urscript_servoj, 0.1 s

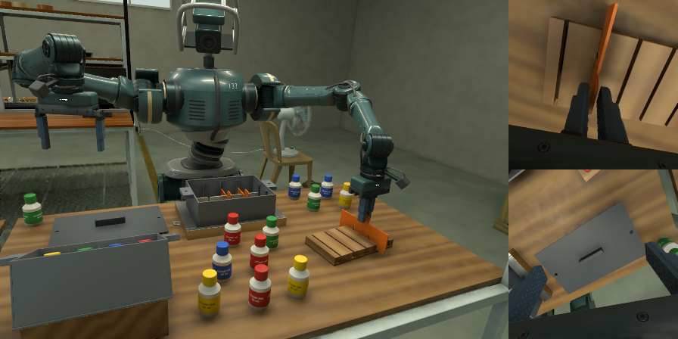R joints 144 74 -128 104 -74 102 -137, 388 -412 275, 0 -1 -100, -29 -96 1, 110. L joints 102 37 -124 66 -69 71 30, 572 313 82, -1 0 -100, 14 -99 0, 10. Torso joints 408. Base. Camera 1243 -318 492, -87 37 -32, 37 93 6
servoj([2.5198, 1.2955, -2.2320, 1.8095, -1.2936, 1.7791, -2.3901]) # right
rq_move(0) # right
servoj([1.7752, 0.6491, -2.1630, 1.1471, -1.2054, 1.2347, 0.5229]) # left
rq_move(231) # left
set_torso([0.408])
set_base([0.000, 0.000, 0.0000])

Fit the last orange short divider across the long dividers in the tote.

servoj([1.7716, 0.6492, -2.1628, 1.1449, -1.2059, 1.2323, 0.5209]) # left
rq_move(255) # left
set_base([0.000, 0.000, 0.0001])
